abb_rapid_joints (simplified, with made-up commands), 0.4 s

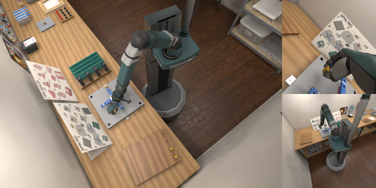R joints 74 44 108 -10 0, 237 -550 917, 0 -2 -100, 28 -96 2, 6, tips 14 35 124, 24 57 126, 6 56 124. Torso joints 720. Base. Camera 728 -453 2100, -41 10 -90, 40 91 -8
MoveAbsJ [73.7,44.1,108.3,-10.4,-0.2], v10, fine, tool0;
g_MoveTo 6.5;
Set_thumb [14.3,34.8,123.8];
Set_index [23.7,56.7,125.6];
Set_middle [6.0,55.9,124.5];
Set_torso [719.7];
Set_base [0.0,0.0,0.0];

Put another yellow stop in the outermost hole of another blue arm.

MoveAbsJ [83.2,47.3,99.0,-4.6,-0.6], v300, fine, tool0;
g_MoveTo 0.0;
Set_thumb [16.3,50.8,118.8];
Set_index [20.7,43.7,120.6];
Set_middle [6.0,49.9,122.5];
